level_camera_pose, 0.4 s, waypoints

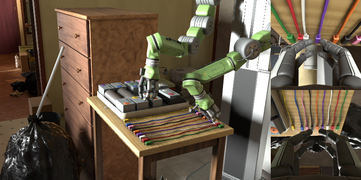R 55 463 1302, -14 99 -7, 43 0 -90, 14, tips 18 -15 147, 18 15 147, -18 15 147, -18 -15 146. L 397 600 1400, 53 81 25, -43 0 90, 14, tips 18 16 147, 18 -15 146, -18 -16 146, -18 15 146. Base. Camera 636, 0 31 95, 100 0 0
R514616575486599493543500410014t500500500i500500500m500500500r500500500 L599650600553581525457500590014t500500500i500500500m500500500r500500500 B500500500

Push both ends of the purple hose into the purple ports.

R514616575486599493543500410013t500501500r500500501 L600648598553582520464500593016t500500499i500498501
